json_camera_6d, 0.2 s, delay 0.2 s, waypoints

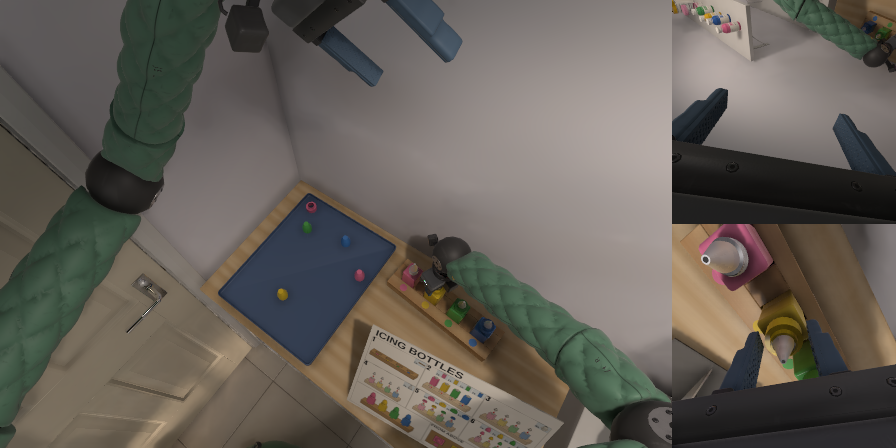R 282 174 1101, 6 49 87, 87 -45 19, 46. L 64 -157 379, 76 46 45, -44 -14 89, 110. Base. Camera 1169, -6 -49 -87
{"right": {"position": [0.282, 0.174, 1.101], "rotation": [-0.481, -0.751, 0.452, 0.874, -0.448, 0.187], "gripper": 0.046}, "left": {"position": [0.064, -0.157, 0.379], "rotation": [-0.471, 0.877, -0.099, -0.440, -0.137, 0.887], "gripper": 0.110}, "base": [0.000, 0.000, 0.000]}

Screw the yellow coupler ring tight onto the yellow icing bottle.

{"right": {"position": [0.282, 0.175, 1.101], "rotation": [-0.987, -0.096, 0.126, 0.145, -0.869, 0.474], "gripper": 0.046}, "left": {"position": [0.063, -0.156, 0.379], "rotation": [-0.471, 0.877, -0.098, -0.440, -0.138, 0.887], "gripper": 0.110}, "base": [0.000, 0.001, 0.000]}
